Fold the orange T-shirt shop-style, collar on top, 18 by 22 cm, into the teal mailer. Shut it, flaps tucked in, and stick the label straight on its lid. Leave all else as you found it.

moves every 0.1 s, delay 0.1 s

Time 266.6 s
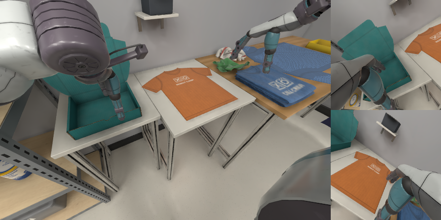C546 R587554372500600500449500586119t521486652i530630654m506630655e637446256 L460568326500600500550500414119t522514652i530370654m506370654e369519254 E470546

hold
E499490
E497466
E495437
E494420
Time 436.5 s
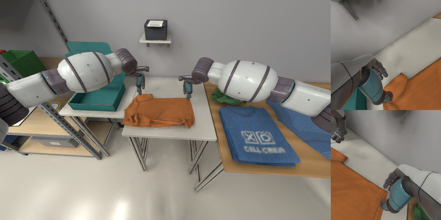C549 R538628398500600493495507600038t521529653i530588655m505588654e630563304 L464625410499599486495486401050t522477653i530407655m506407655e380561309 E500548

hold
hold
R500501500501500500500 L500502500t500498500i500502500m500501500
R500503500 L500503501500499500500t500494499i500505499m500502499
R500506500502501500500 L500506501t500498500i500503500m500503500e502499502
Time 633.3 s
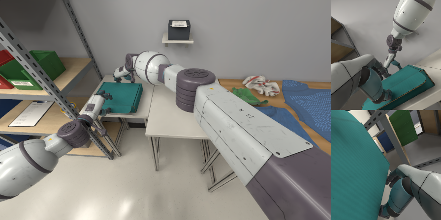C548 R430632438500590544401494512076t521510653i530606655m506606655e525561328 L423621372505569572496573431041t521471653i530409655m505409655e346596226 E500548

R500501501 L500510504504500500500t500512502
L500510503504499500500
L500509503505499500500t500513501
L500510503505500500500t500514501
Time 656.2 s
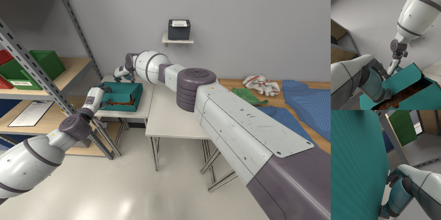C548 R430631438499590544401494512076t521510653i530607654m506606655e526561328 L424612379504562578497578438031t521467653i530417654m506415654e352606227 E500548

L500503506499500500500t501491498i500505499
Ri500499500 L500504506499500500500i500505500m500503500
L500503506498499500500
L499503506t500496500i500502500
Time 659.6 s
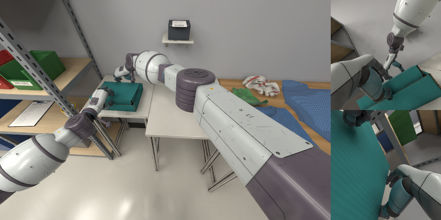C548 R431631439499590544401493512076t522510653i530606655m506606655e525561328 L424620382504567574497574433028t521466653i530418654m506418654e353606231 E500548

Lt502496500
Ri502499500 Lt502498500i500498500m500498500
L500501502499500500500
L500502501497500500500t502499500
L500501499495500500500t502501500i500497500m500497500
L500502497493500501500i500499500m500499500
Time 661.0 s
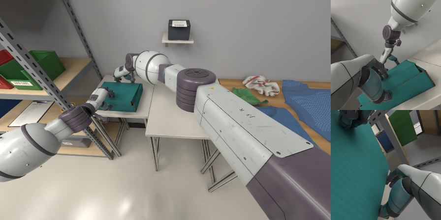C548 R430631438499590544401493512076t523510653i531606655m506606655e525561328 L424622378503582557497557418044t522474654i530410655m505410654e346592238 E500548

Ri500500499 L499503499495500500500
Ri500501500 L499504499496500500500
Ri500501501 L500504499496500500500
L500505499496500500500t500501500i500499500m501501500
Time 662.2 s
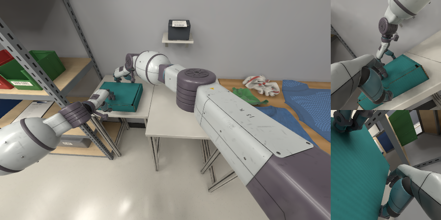C548 R430631438499590544401493512076t521510653i530606655m506606655e525561328 L423626377502589546496546411047t522475653i530408655m506407654e345589241 E500548

L500505500e499498501
L500504500m499502500
Ri501499500 Lm499503500
hold
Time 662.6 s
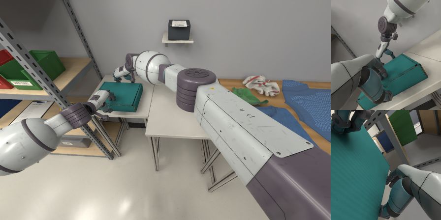C548 R430631438499590544401493512076t521510653i530606655m506606655e526561328 L424627377502589546496546411047t522475653i530408655m506407654e345589241 E500548

hold
R500500500t500501500i500499500m500499500 L499503501
R501497500500500500500t500502500i500498500
R501493501500501501500t500504500 L499504500
R502489501500501502500t501509500i500495500m500497500 L499503500m501502500
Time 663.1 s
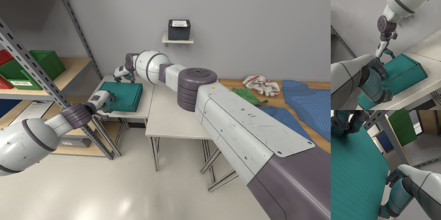C548 R431631438499590544401493512074t521511653i530605655m506605655e526560328 L424628377502589546496546411046t522475653i530408655m505409654e345589241 E500548

R502485500500502503500t501514499i500491499m500495499 L500503500
R503484500500502503500t501510500i500493500m500495500e517489505 L500503500
R504483501501502504500t499495500i500502500m500499500e519488506 Lm500501500
R504481501501502504500t499493500i500504500
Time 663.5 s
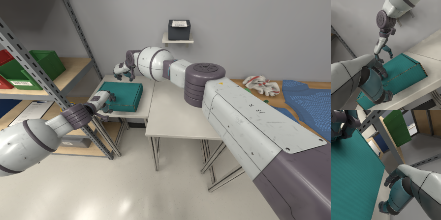C548 R431624438497590544402490515055t522523653i530597654m506600654e532557330 L423628377502589546496546411047t522475653i530408655m506408654e345589241 E500548

R505482500500502504500t499493500i500503500 L500500500
R504481500500502505500t500498500m500499500 L500497500499500500500
R505482499501503505500m500499500 L500493500
R506482497502503505500t500501500i500499500 L500489499499500500500m500499500
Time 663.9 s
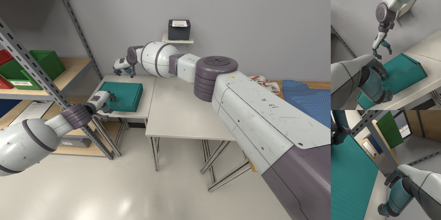C548 R433617438493589545403483518065t521515653i530601654m506601654e540553332 L424628377502589545496545411046t522475653i530408655m506409654e345589241 E500548

R509481495503504506500m500499500 L500486499499500500500
R512480493504505507500t500502500i500498500m500498500 L500485499499500500500
R513481490505505507500t500503500m500499500 L500485499499500500500
R513482488505504507500t500501500i500499500e537490500 L500486499498500500500
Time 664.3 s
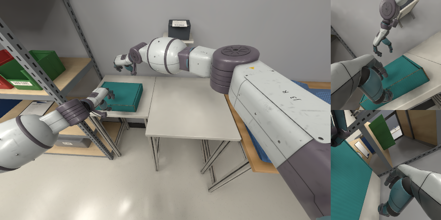C548 R437608437489585551406474524063t521516653i530600654m506599654e552547334 L424622376502590544496544410047t522476653i530408655m506408654e344586242 E500548

R513483487505504508500t500501500i500499500e538509498 L500487499
R513484487505505508500t500504500i500497500m500498500e538531495 L500488499499500500500
R514483488506505508500t500501500i500498500e536546491 L500490499498500500500i500501500m500501500
R517481487508506508500t500503500i500498500m500499500 L500490500
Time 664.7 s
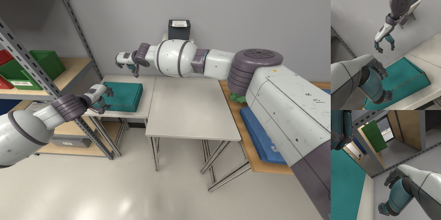C548 R442601431484580558411462527058t521519653i530598654m506598654e567548333 L423617376502591542496542410047t522476653i530408655m506408654e343583243 E500548

R520478486509507509500t500506500i500496500m500498500 L500491501498500500500t500499500
R522477484510508510500t500501500i500499500m500499500 L500494501
R523478484510509511500t500504500i500497500m500498500 L499495502498501501500
R523479485511509511500t500497500i500501500m500499500 L499496504498503501500
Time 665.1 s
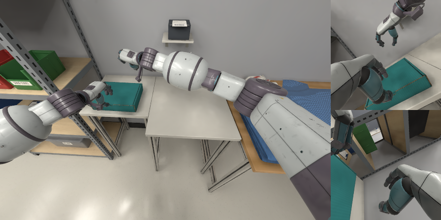C548 R450591426480569569420448530053t521522653i530595654m506597654e580569327 L424614376502592540496540409045t522475654i530409655m506409654e342581244 E500548

R523480486511509510500t500499500i500499500m500499500 L500496506497504501500i500501500
R523481487510509510500t500498500i500501500m500499500 L500497507497505501500
R523481488510508510500t500501500i500499500m500498500 L500496509497506501500t500499500
R523482490510508509500t500503500i500498500m500499500e501541474 L499497510496506501500m500501500
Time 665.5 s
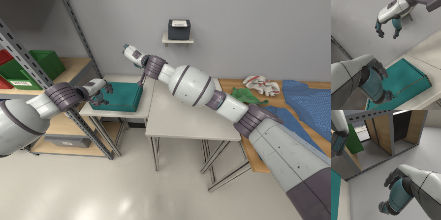C549 R459581420479556580433432530053t521521653i530595654m506595654e586591317 L423612378503593536489536408045t522475654i530410655m506409654e342579247 E500548

R523483492509508509500t500507500i500496500m500499500e498537475 L500496511496507502500m500499500
R522485494508508509500t500501500i500499500e494535477 L500496513496509502500m500501500
R521487495507507508500t500504500i500497500m500498500e492534478 L500497514496510502500
R521487497507507507500t500497500i500501500m500499500e491530479 L499496515496510502500
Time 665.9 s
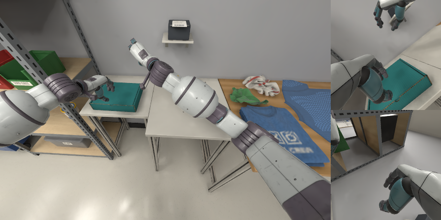C548 R468573417481543588445421527047t521525653i530592654m506594654e586605307 L424611383504595531477531408044t522474654i530410655m506409654e343577252 E500548

R522486499507506508500t500498500m500499500e490528479 L499497515495510502500t500499500i500501500m500501500
R523487499507506508500i500501500e489527479 L500497516495510502500
R525488499507507508500t500499500m500499500 L500497516495511502500i501500500m500499500
R527487499507507508500t500501500 L500496517496511502500i500501500m500501500
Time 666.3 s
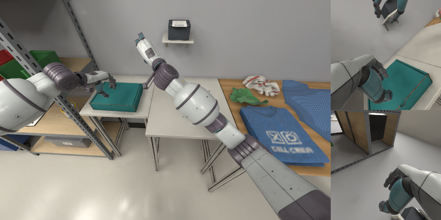C548 R478566416484533593457413523048t521524653i530592655m506593654e584616299 L424610389505597524463524410042t522473654i530411655m506411654e344575258 E500548

R527486499506506509500i500499500 L499497517496511502500i499500500m500499500
R528486500506506509500t500504500i500498500 L500498517495511502500i500501500m500501500
R528486500507507508500t500501500i500499500m500499500e480522480 L500498517495511502500t499499500i500501500m500501500
R528487500507507508500t500503500i500498500e478520481 L501498517495511502500
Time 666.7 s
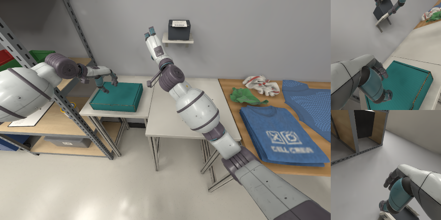C548 R489559415488523597470407518045t521526653i530591654m506592654e578626291 L424609395505599516448516416042t522473654i530411655m506410654e348574267 E500548

R528487500506506508500t500499500i500499500m500499500e485515485 L500497517496511502500m500501500
R528488500506506508500e496508491 L500497516496511502500t500499500
R528488499506506508500t500499500m500499500e505502496 L501499515496511502500
R527488499506506508500e508500498 L501498514496510502500m500501500
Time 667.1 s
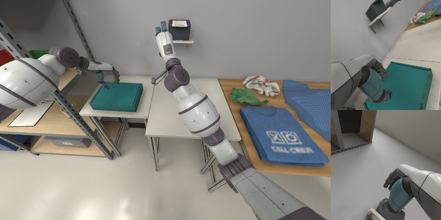C548 R501553415495513599481402512044t521525653i530590654m506591654e574631286 L424608402504599510435510425040t521472654i530412654m506412654e354574277 E500548

R525488500505505507500t500501500e506499498 L501499514496509502500t500499500m500499500
R522489500505504506500t500504500i500498500e500502497 L500499513497508502500i500501500m500501500
R520490500505504506500t500501500i500499500m500499500e496504496 L500499512497508502500i500499500m500499500
R518492499504504505500t500503500i500498500e500502498 L499500510497507502500i500501500m500501500
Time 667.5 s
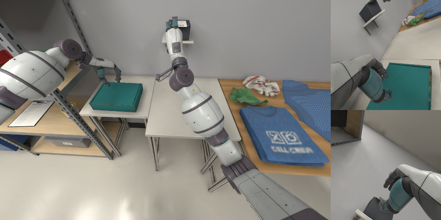C548 R511548415500506600492401506042t521527653i530589654m506590654e577631285 L424608407503600504425505434039t521472654i530412654m506412654e360574286 E500548

R517491500504504505500t500499500i501500500e501500500 L501498509498506502500t500499500m500501500
R515493500503503504500i501500500 L500499507498505502500
R511495500502502503500t500499500i500500501m500499500 L501499506498504501500i500501500m500501500
R507496500501502502500i499500500 L500499504
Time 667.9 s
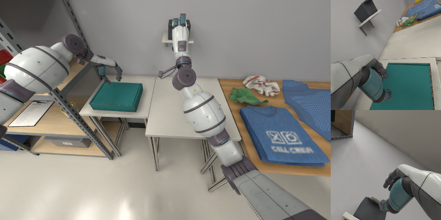C548 R518544414504501600499400501041t521527653i530588655m506589654e577631284 L424607410501600501419501441037t521471654i530413654m506413654e365573292 E500548

R504498500501501501500t500501500 L500500502500501501500
L500500501
L500500500500501500500
hold
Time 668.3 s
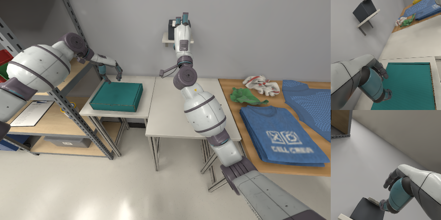C548 R520543414505500600500400500040t521528653i529588655m506588654e577632284 L424607411500600500418500442037t521471654i530414654m506413654e367572294 E500548

hold
R500500502t500501500i500498500m500499500
R500500504t500503499m499500500
R501500507t501510498i500494499m500498500
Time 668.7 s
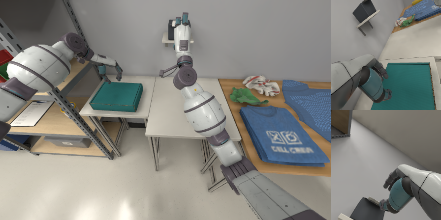C548 R520543415505500600500400500039t521528653i529587654m506588654e576632284 L424607411500600500418500443037t521471654i530414654m506413654e367572294 E500548

R501501510t500502500i500498500
R501501514m500500501
R501500516t500503500i500497500m500498500e505490511
R501501517t500499500i501500500m500499500e507488513
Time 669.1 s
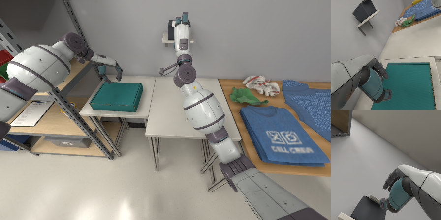C548 R520544420505500600500400500034t522532653i529585654m506587655e575631286 L424607411500600500418500443037t521471654i530414654m506413654e367572294 E500548

R502501518t500502500i500497500m500496500e503490512
R501501519t499501500m500495500e497492510
R500500519t499503500i500496500e496492510
R500500517t499500500i500499500m500499500e497492510
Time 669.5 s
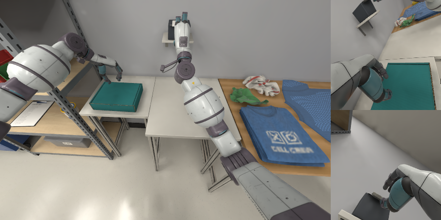C549 R520544427505500600500400500027t522534653i530581654m506582654e576627291 L424607411500600500418500443037t521471654i530414654m506413654e367572294 E500548

R501502516t501506499i500496499m500498499e498493509
R501501514t500499500i500499500m500499500e502491509
R501500512t500502500i500497500m500496500e506489510
R501500509t500501501i500498501m500496501e505492507
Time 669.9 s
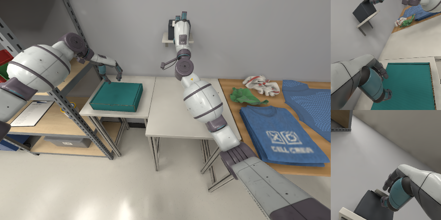C549 R521544434505500600500400500022t521537652i530578654m506580654e576623295 L424607411500600500418500443037t521471654i530414654m506413654e367572294 E500548

R501501506e502496504
Rt500500501m500499500e500498502
Rt500506499i500495499m500497499
Rt500502500i500499500m500499500
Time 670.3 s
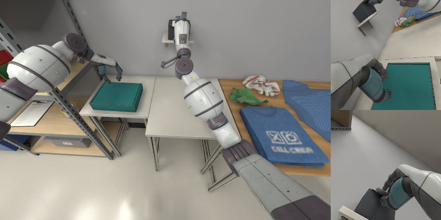C549 R521545436505500600500400500018t521538653i530576655m506577655e577621297 L424607411500600500418500443037t521471654i530414654m506413654e367572294 E500548

Ri500501500
Rt500500501i500499500m500499500
Rt500504500i500495500m500495500
Rt500505500
Rt500506500i500495500m500495500
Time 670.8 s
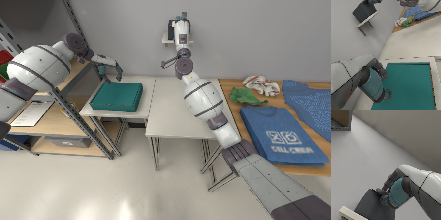C548 R521545436505500600500400500012t522541654i530573655m506574654e577621297 L424607411500600500418500443037t521471654i530414654m506413654e367572294 E500548

Rt500505500i500495500m500495500
Rt500505500i500495500m500495500
Rt500505500i500496500m500495500
Rt500505498i500497498m500499499
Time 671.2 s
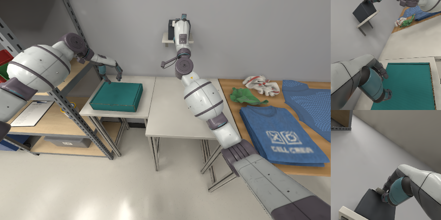C548 R521545436505500600500400500000t522548654i530567655m506568655e577621297 L424607411500600500418500443037t521471654i530414654m506413654e367572294 E500548

Rt501510496i500493497m500498498
R500500500t501516494i500490496m500496497
R500498499
R500497497i499489496m501495498
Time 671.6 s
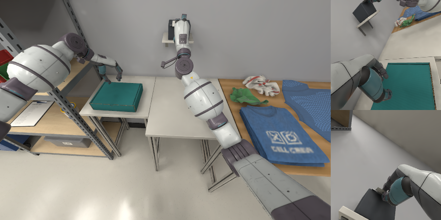C549 R521545436505500600500400500000t522550653i530566654m506567654e577621296 L424607411500600500418500443037t521471654i530414654m506413654e367572294 E500548

R500495496
R499494495
R500493495
R500494496
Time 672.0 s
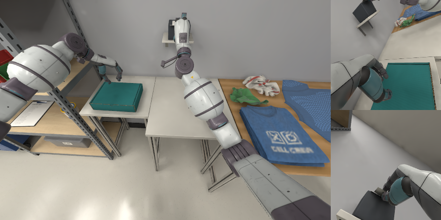C548 R521543435505500600500400500000t522550653i530565654m506567654e577621297 L424607411500600500418500443037t521471654i530414654m506413654e367572294 E500548

R500494496
R500494496
R500494496
R500496498
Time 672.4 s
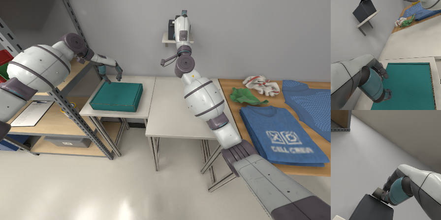C549 R521540433505500600500400500000t522550653i529565654m506567654e577621296 L424607411500600500418500443037t521471654i530414654m506413654e367572294 E500548

R500498499
R500499499
hold
hold
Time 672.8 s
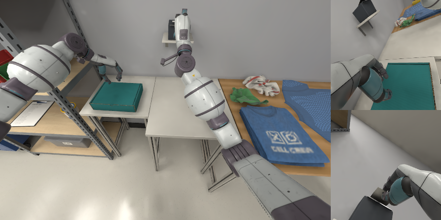C548 R521539432505500600500400500000t522550653i529565654m506567654e577621296 L424607411500600500418500443037t521471654i530414654m506413654e367572294 E500548

hold
R500499499
R499498497
R499496493
R499494489
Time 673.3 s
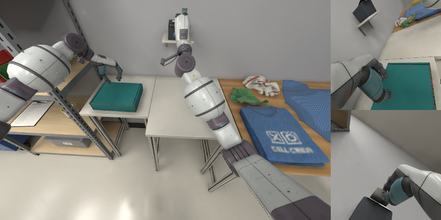C549 R521539431505500600500400500000t522550653i529565654m506567654e577621296 L424607411500600500418500443037t521471654i530414654m506413654e367572294 E500548

R498493487
R497492485
R497492483
R497491481e505502496
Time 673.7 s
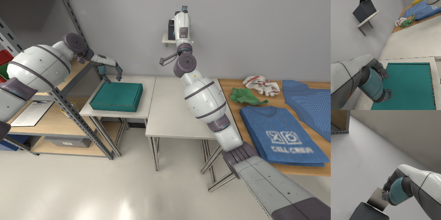C548 R520535425505500600500400500000t522550653i529565654m506567654e578622295 L424607411500600500418500443037t521471654i530414654m506413654e367572294 E500548

R497492480e505502497
R497491480e504503497
R496493480e503503496
R495493480e502502496
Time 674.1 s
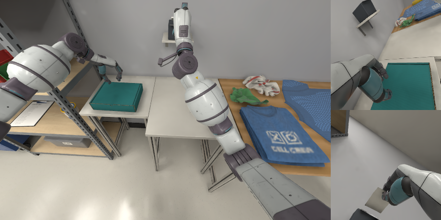C548 R518532417505500600500400500000t522550653i529565654m506567654e580623293 L424607411500600500418500443037t521471654i530414654m506413654e367572294 E500548

R495495481e501503495
R495498483e500504495
R493500484e498505495
R491503485e497506495
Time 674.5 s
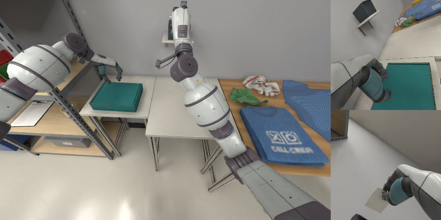C548 R516530410505500600500400500000t522550653i529565654m506567654e580625291 L424607411500600500418500443037t521471654i530414654m506413654e367572294 E500548

R488506484e494507494
R485508484499500500500e492508493
R482511484498500500500e489509492
R481513484e488509491
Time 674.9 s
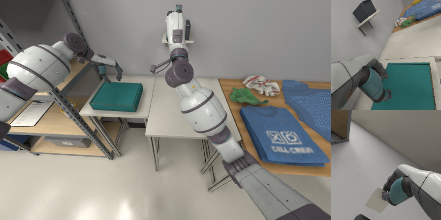C548 R511533403505501600500400501000t522550653i529565654m506567654e578628288 L424607411500600500418500443037t521471654i530414654m506413654e367572294 E500548

R480514485498500500500e489509491
R480515486e496503496
R480516488498500500500e504499501
R481515489498500500500t502515495i500490496e501499500
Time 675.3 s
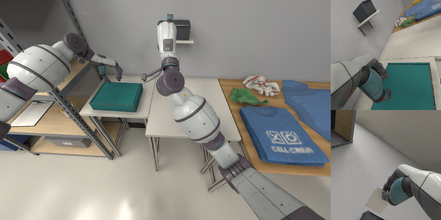C548 R503539397505504600500400504000t522550653i529565654m506567654e575631285 L424607411500600500418500443037t521471654i530414654m506413654e367572294 E500548

R482515491498500500500e494503498
R481516492498500500500e497501500
R481518492497500500500e503497503
R481518492497500500500e499498501
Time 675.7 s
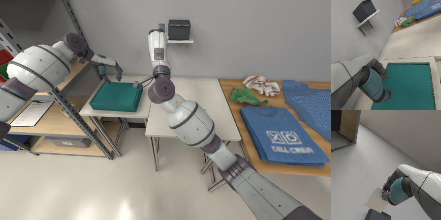C548 R495545393505506600500400506000t522550653i530565654m506567654e575631285 L424607411500600500418500443037t521471654i530414654m506413654e367572294 E500548

R480522493497500500500e491505495
R478523493497500500500e486509492
R478524493497500500500e485509491
R478524493497500500500e485509491
